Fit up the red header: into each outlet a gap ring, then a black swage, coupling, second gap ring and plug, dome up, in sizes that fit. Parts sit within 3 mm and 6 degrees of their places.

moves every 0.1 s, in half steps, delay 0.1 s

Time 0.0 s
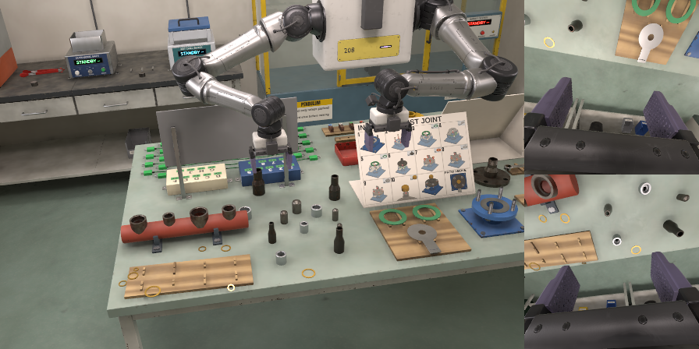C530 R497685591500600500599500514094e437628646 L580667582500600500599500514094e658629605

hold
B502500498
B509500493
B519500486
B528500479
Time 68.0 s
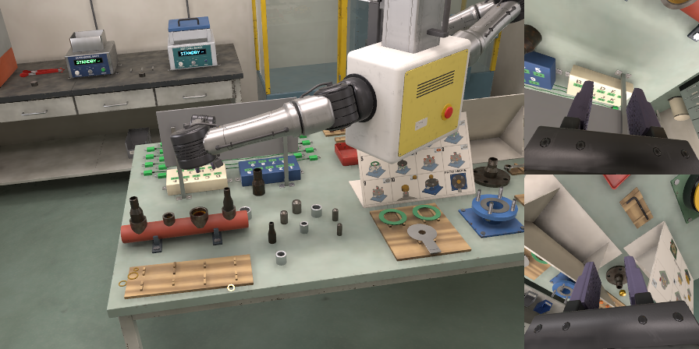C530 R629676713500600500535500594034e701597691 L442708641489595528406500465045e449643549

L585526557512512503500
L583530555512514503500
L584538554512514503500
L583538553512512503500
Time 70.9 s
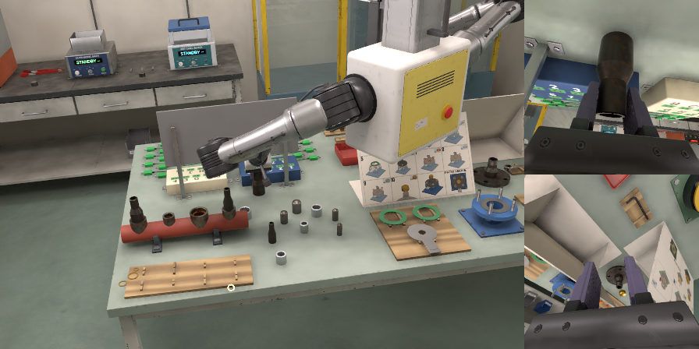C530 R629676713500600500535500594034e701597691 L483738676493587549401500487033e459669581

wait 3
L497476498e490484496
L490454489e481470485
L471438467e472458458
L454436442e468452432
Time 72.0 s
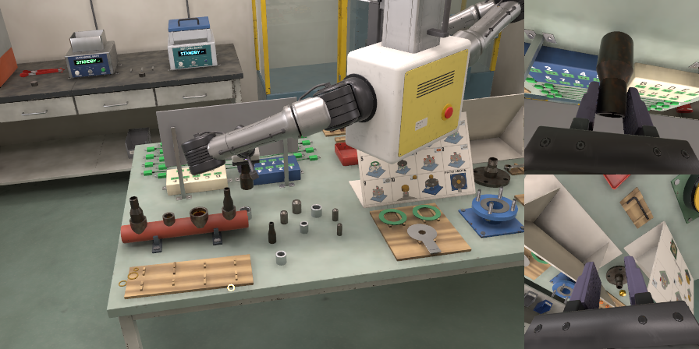C530 R629676713500600500535500594034e701597691 L471721660493587549401500486033e451655563

L441456425e495454414
L438464422e501454413
L437472420
L436480419
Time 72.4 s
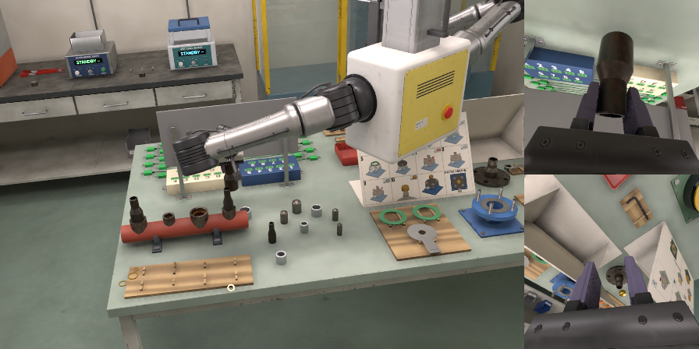C530 R629676713500600500535500594034e701597691 L458712643494587549401500487033e450645544

L436484419
L436486419
L439490421
L443494426
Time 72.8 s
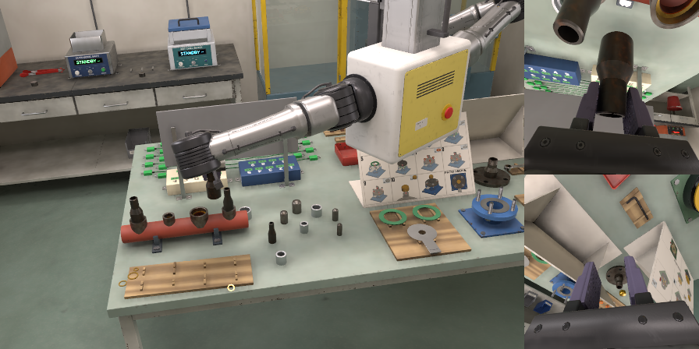C530 R629676713500600500535500594034e701597691 L445709625494587549401500487033e454637527

L454496442
L466498460
L482498479
hold
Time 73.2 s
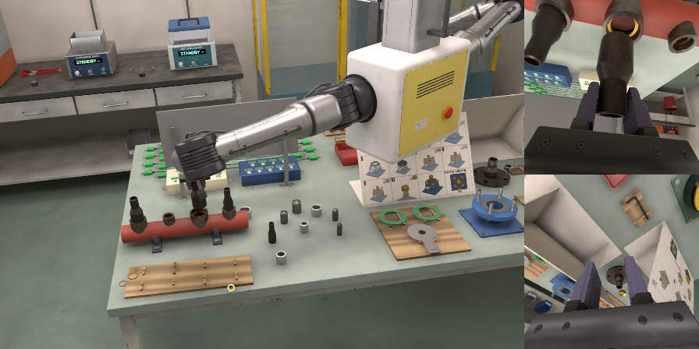C530 R629676713500600500535500594034e701597691 L435708612493587549401500487033e457633518

hold
hold
L498514499
L499530497
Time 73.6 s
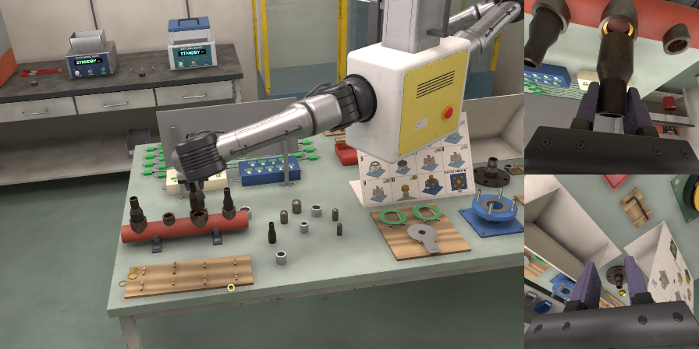C530 R629676713500600500535500594034e701597691 L434708611493587549401500486033e458633517

L501532498
L500524500
L500518500
L500512500
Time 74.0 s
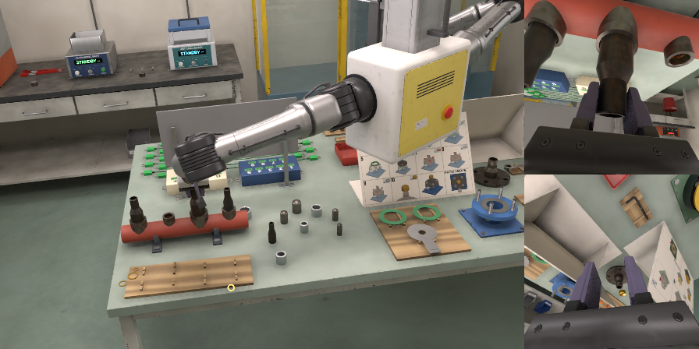C530 R629676713500600500535500594034e701597691 L434715611493587549401500486033e457635519

L500506500
hold
hold
L498502499500500500512
hold
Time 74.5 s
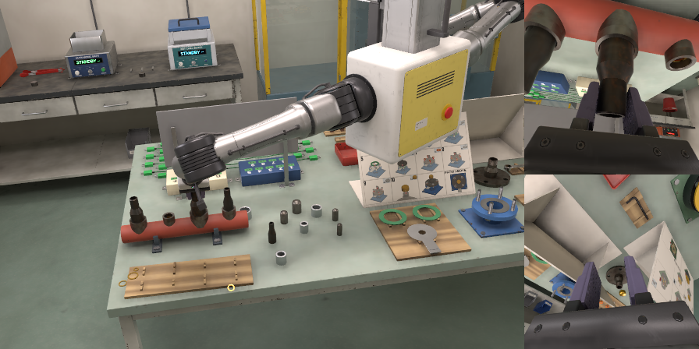C530 R629676713500600500535500594034e701597691 L434717611493587549401500486033e456636520

hold
hold
hold
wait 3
L500476500500500500488
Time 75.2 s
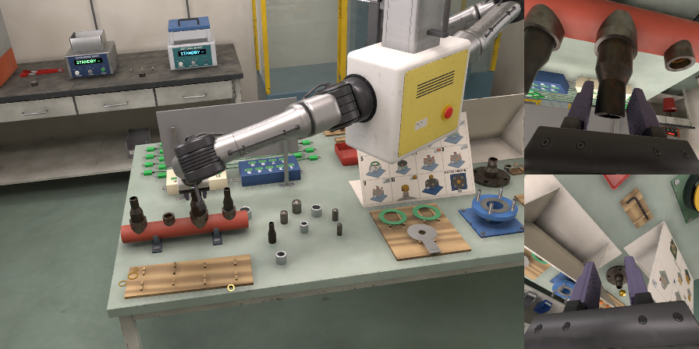C530 R629676713500600500535500594034e701597691 L434717611493587549401500486045e456636520

L502448501
L506422499
L519414496496500500500
L551438487487500499500
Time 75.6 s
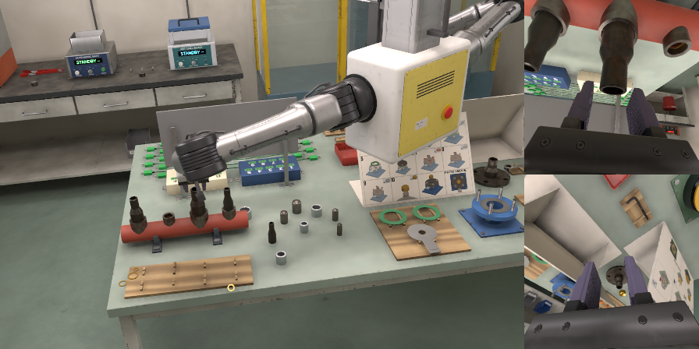C530 R629676713500600500535500594034e701597691 L435707611493587549401500486045e458633517

L581474481481500497500
L595506478476500497500
L598528477476500497500
L595540478476500497500
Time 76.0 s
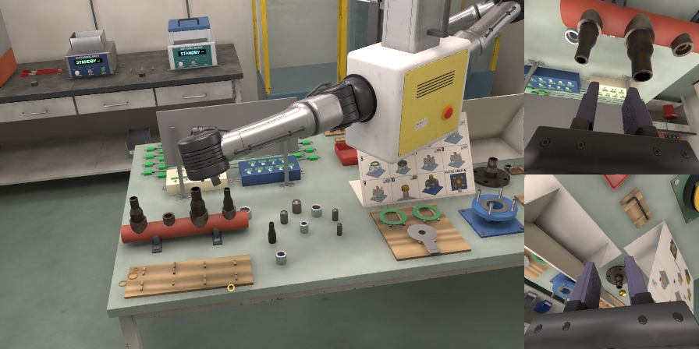C530 R629676713500600500535500594034e701597691 L450699607494593537401499486033e460630513

L593548476477500495500
L587556479479500496500e483522534
L579564480479500496500
L574570481481500497500
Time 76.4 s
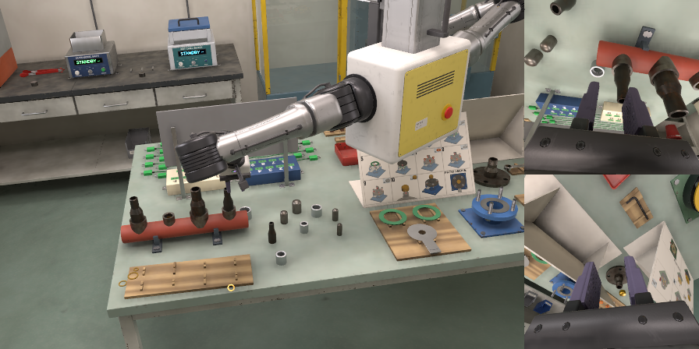C530 R629676713500600500535500594034e701597691 L470710602497598521401500486033e457634518

L574574481481502497500
L570570483483502496500
L565564484485500498500
L549550486487500499500
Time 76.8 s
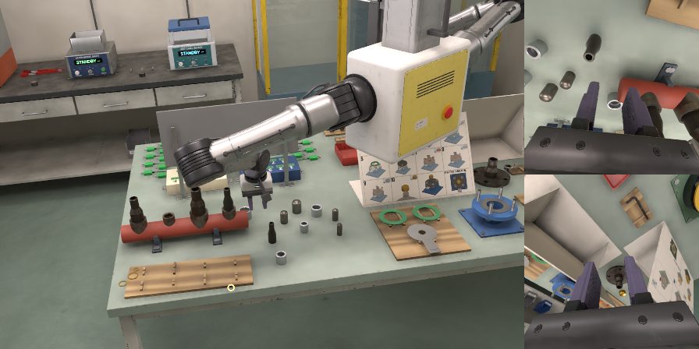C530 R629676713500600500535500594034e701597691 L486725599499600507401500487033e454644529

L534536491491500499500
L518518495496500500500
hold
hold
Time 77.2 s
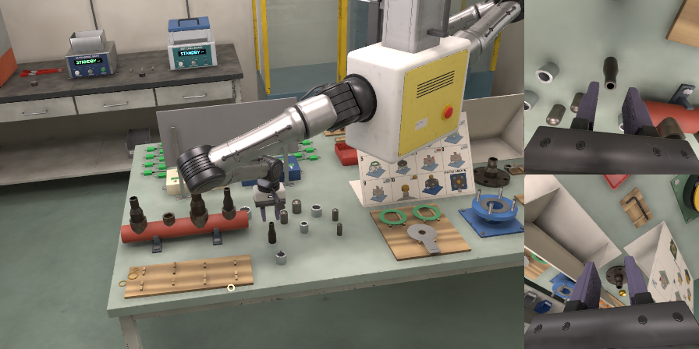C530 R629676713500600500535500594034e701597691 L494733596500600500401500486033e454651535

hold
L502518501e498504511
L502538501
L501542503
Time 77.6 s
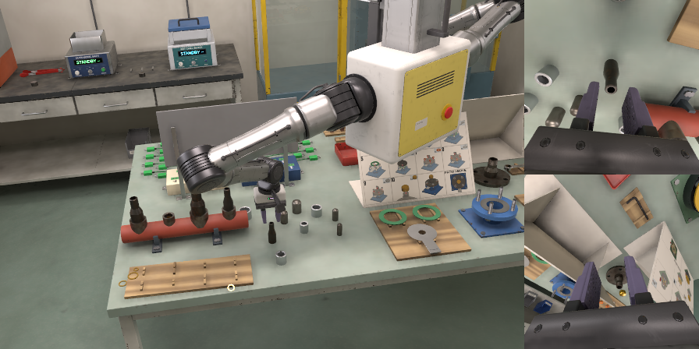C530 R629676713500600500535500594034e701597691 L494736596500600500401500487033e454652536

L500538500
L500528500
L500520500
L500510500
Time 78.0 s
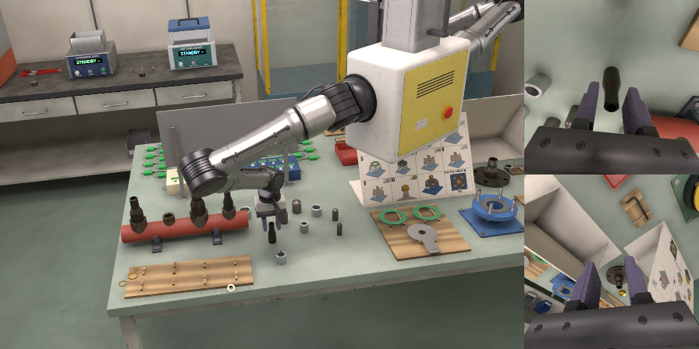C530 R629676713500600500535500594034e701597691 L494744597500600500401500487033e454656538

hold
hold
L500500500500500500479
hold
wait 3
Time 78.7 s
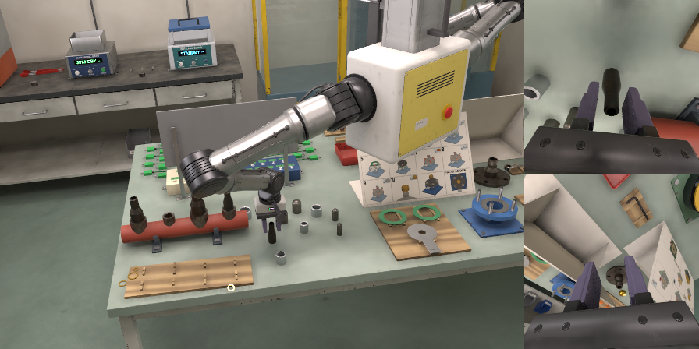C530 R629676713500600500535500594034e701597691 L494744597500600500401500487033e454657539

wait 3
L500500500500500500494
hold
hold
L494476501
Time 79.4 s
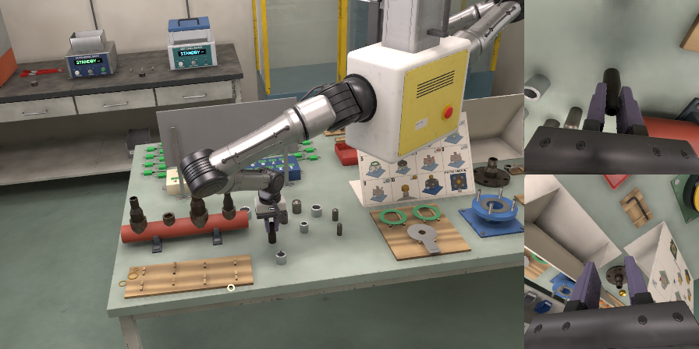C530 R629676713500600500535500594034e701597691 L494744597500600500401500487017e454657539

L485452502500498500500
L457436504500496500500
L434430507500494500500
L423428510500494500500
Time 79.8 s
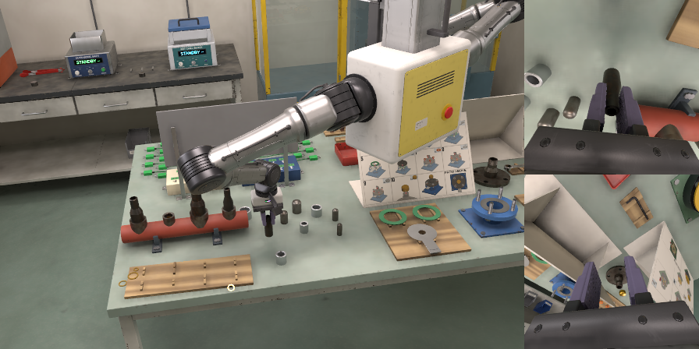C530 R629676713500600500535500594034e701597691 L490736597500600500401500485017e454651535

L420430511500494500500
L420430511500492500500
L418430509500492500500
L418432509500492500500
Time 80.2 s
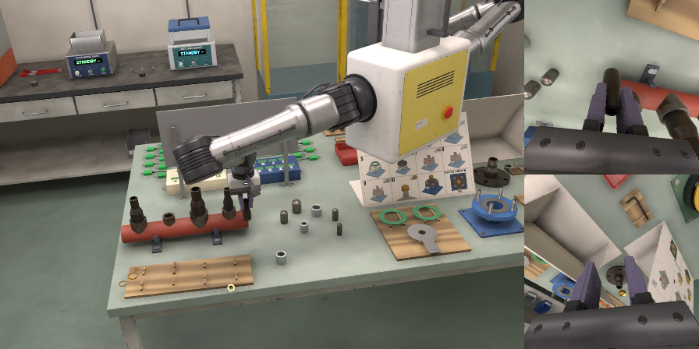C530 R629676713500600500535500594034e701597691 L473720599500600500402500480017e454640527

L420432511500492500500
L420432511499494502500
L419432512499494502500
L415438510500492500500
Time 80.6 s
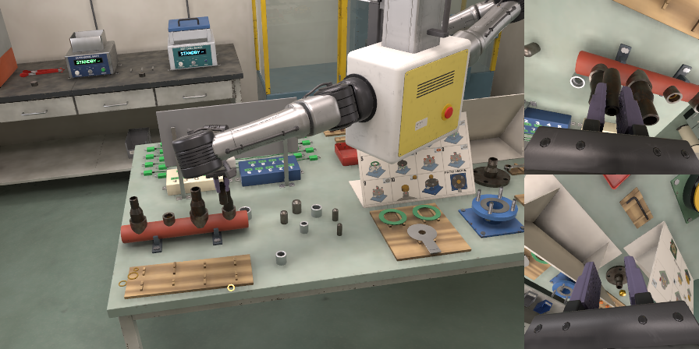C530 R629676713500600500535500594034e701597691 L455705601500600500403500475017e455634523

L411446510502492501500
L405470511502492501500e491490518
L402498513499490502500
L408530515499492502500
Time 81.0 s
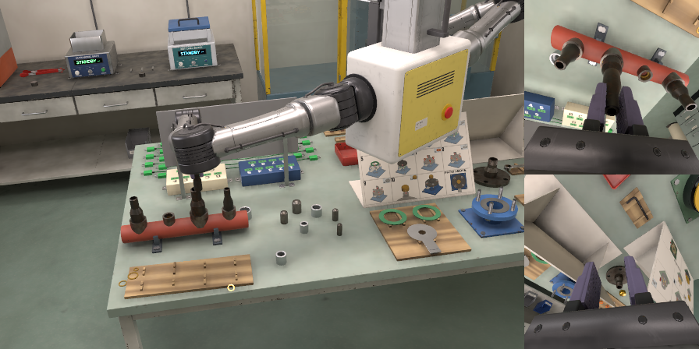C530 R629676713500600500535500594034e701597691 L435694603500600501405501469017e454631525

L420558511500494500500
L431574508500494500500
L441576507501494503500
L455562507501496503500
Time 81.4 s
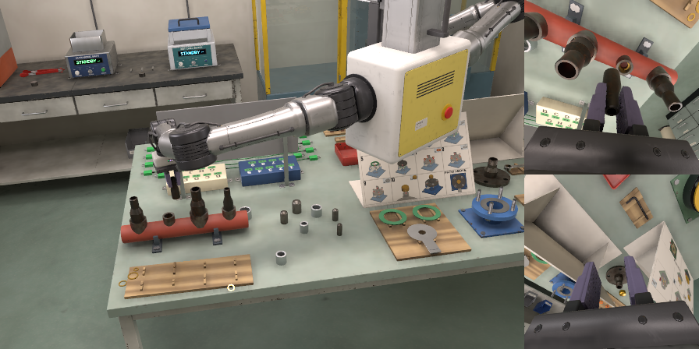C530 R629676713500600500535500594034e701597691 L417704606501600500407501464017e451635535

L469546504499496502500
L483526501499498502500
hold
hold
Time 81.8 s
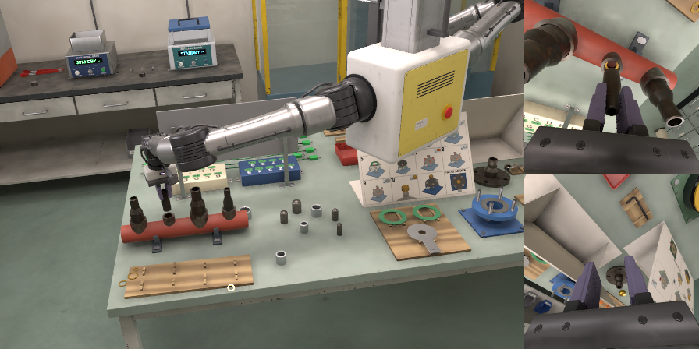C530 R629676713500600500535500594034e701597691 L409715606500600500408500461017e450640541

hold
L503516499
L503532499
L503534499
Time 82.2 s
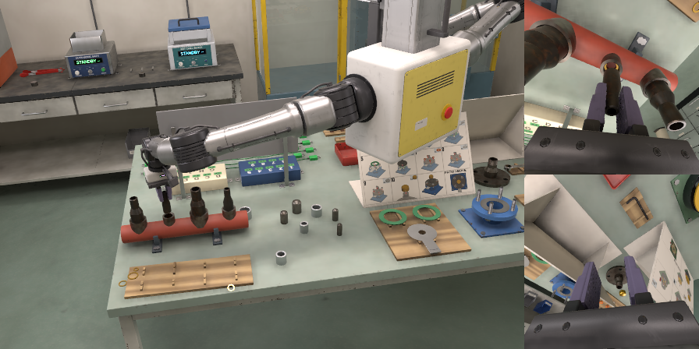C530 R629676713500600500535500594034e701597691 L410717606500600500408500461017e450640541

L500526500
L498520499
L502518501
hold
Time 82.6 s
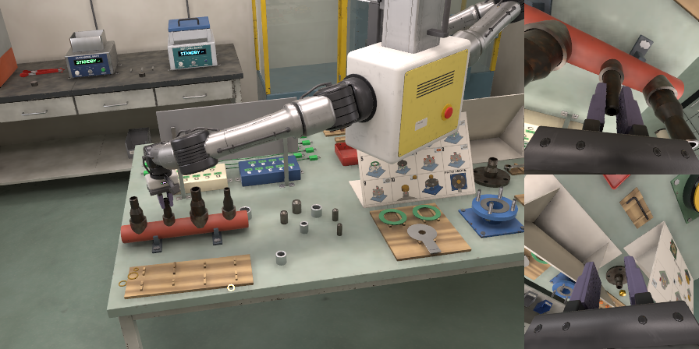C530 R629676713500600500535500594034e701597691 L410723606500600500408500461017e450643543

L500502500
hold
hold
L500502500500500500516
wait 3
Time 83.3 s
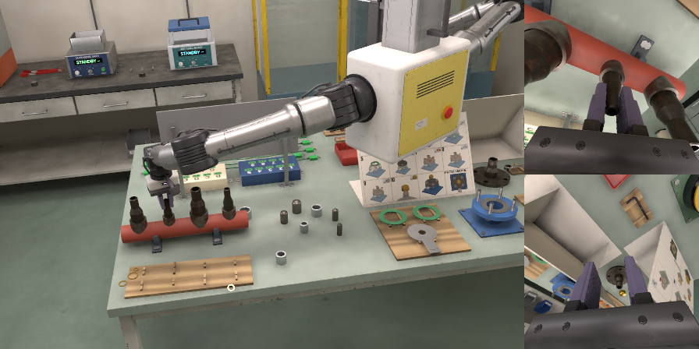C530 R629676713500600500535500594034e701597691 L410723606500600500408500461017e450644543

hold
hold
hold
hold
L500476500500500500528e498484496
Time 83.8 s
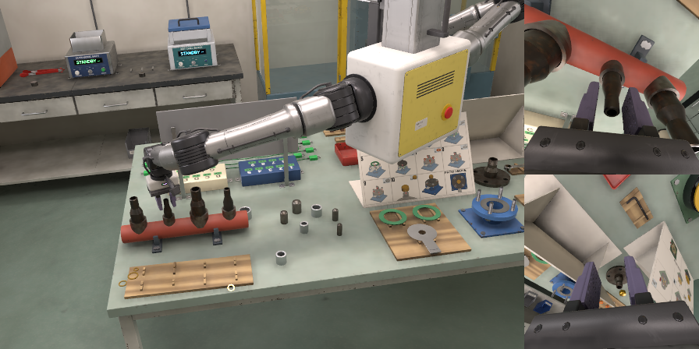C530 R629676713500600500535500594034e701597691 L410724606500600500408500461033e450644543

L504450500
L519430507
L540424516
L563436528
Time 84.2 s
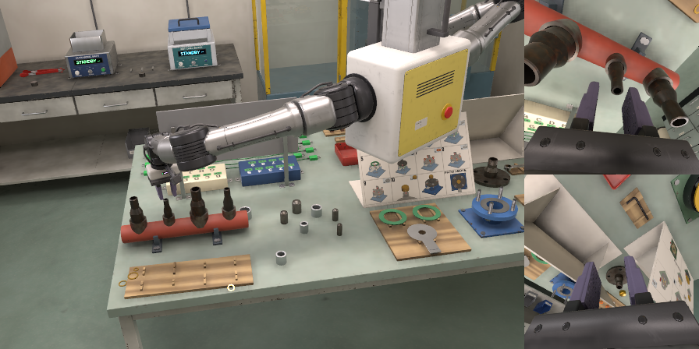C530 R629676713500600500535500594034e701597691 L413712608499600500408500461037e450639540

L579458536
L591480539
L595494541e496496514
L595506541
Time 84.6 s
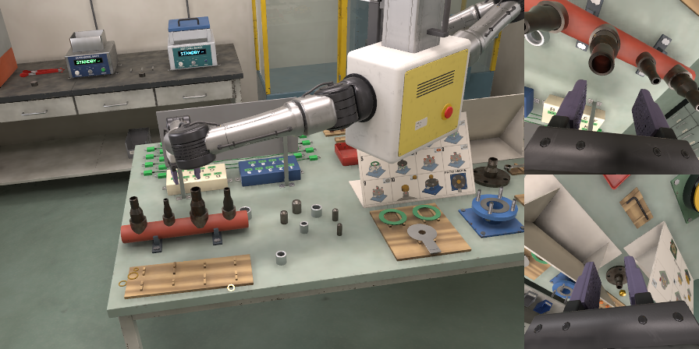C530 R629676713500600500535500594034e701597691 L430704615499600500408499461061e450636538

L590516541
L585536538
L577554535
L569568530
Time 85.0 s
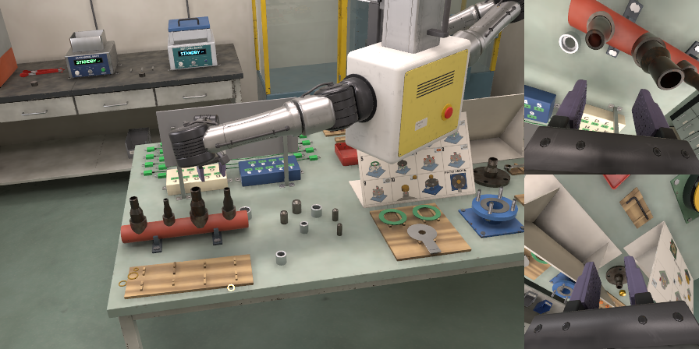C530 R629676713500600500535500594034e701597691 L450710624499600500408500461061e449639544

L565574528
L562578525
L558580525e507542549
L546580520e509540546
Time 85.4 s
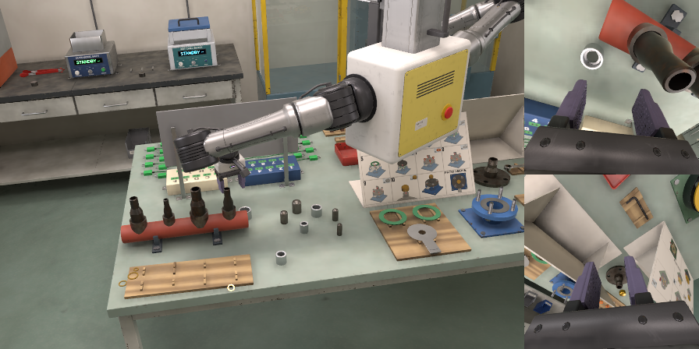C530 R629676713500600500535500594034e701597691 L464726630500600500408500461061e449648554

L534578517
L524566511
L514548504
L504526500
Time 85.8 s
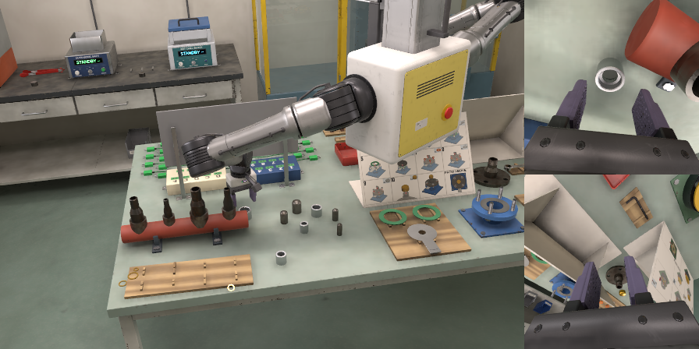C530 R630676713500600500535500594034e701597691 L471742633500600500408500461061e451657563

hold
hold
hold
hold
L500520500
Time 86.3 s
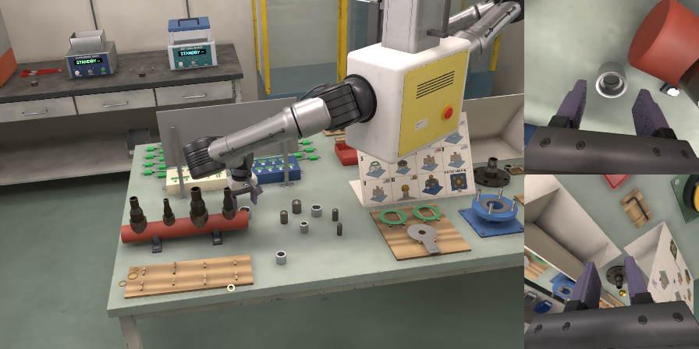C530 R629676713500600500535500594034e701597691 L471744633500600500408500461061e452659564

L501540503
L503548502
L502542501
L498532499
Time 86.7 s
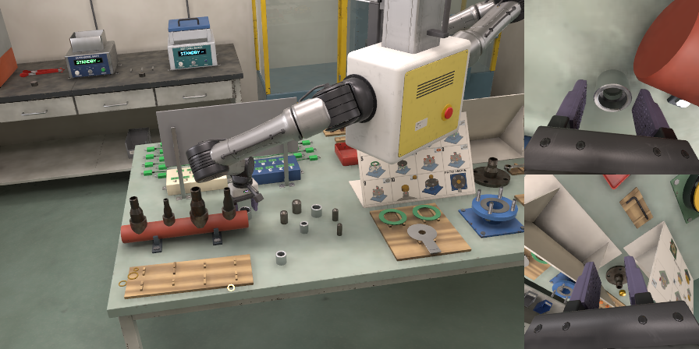C530 R629676713500600500535500594034e701597691 L471752634500600500408500461061e454662566

L498522499
hold
hold
L500500500
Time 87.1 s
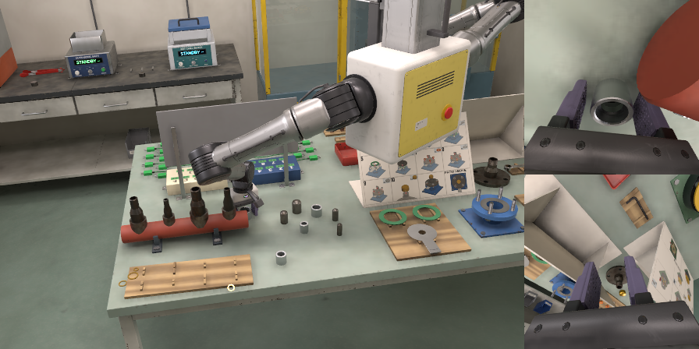C530 R629676713500600500535500594034e701597691 L471756634500600500408500461061e455665567

hold
L500500500500500500475
L500500500
hold
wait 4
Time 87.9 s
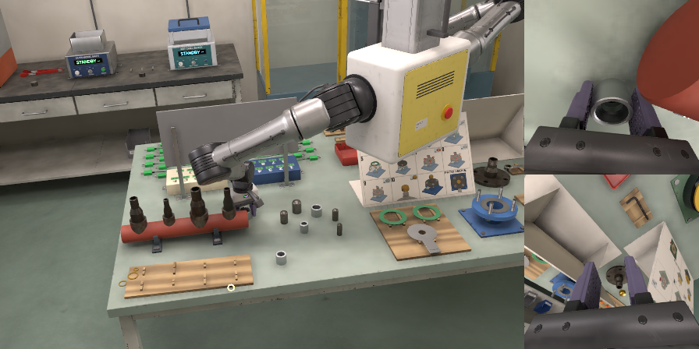C530 R629676713500600500535500594034e701597691 L471756634500600500408500461045e455665567

hold
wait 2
L500476500
L500448500e488470490
L494422498e480452483
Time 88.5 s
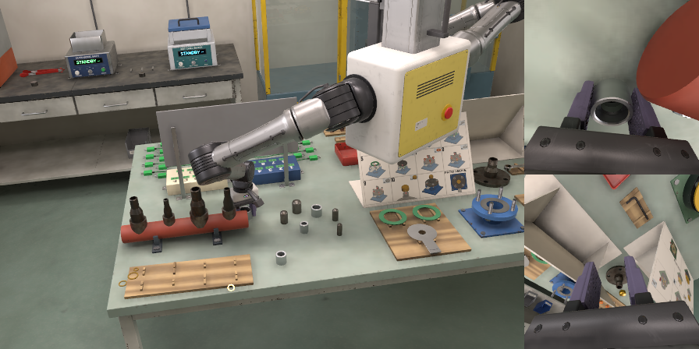C530 R630676713500600500535500594034e701597691 L471754634500600500408500461045e455664566

L489404495
L480400487
L471402479
L463408476
